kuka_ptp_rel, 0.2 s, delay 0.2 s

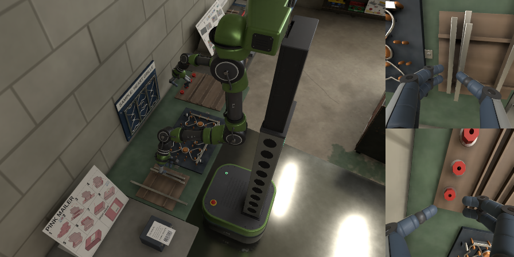R joints 12 14 62 27 -48 132, 571 -291 874, -6 -2 -100, -92 -39 6, 42, tips 0 -30 129, 12 29 131, -12 29 131. L joints 12 -13 93 -35 -74 -95, 355 330 874, 0 -9 -100, 2 100 -9, 23, tips 0 21 146, 12 -19 147, -12 -19 147. Torso joints 833. Base. Camera -174 1029 2211, 29 -58 -76, -91 -42 -4

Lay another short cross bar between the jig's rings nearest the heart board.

L: PTP_REL {A1 0.24, A2 0.31, A3 -0.75, A4 -0.06, A5 0.49, A6 0.07}
L: GRIP(22.5)
